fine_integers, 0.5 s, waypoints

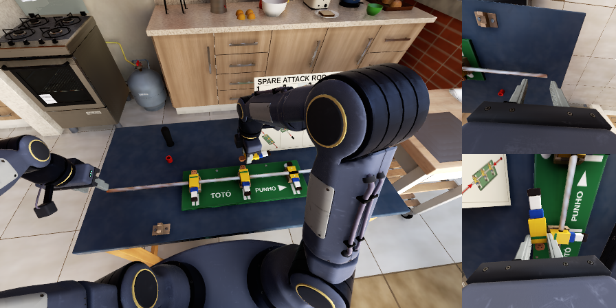R 439 -119 85, 1 0 -100, -99 -12 -1, 31. L 345 355 140, 21 0 -98, 1 100 0, 46. Base. Camera 45 -8 638, 60 -8 -80, -13 -99 0
43921,-11881,8517,-23481,20778,-83,3101,34473,35477,14005,99,29328,-44,4600,0,0,0

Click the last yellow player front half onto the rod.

40704,-21508,8640,-10682,29488,-30,0,34481,35479,13961,90,29460,-54,4600,0,67,0
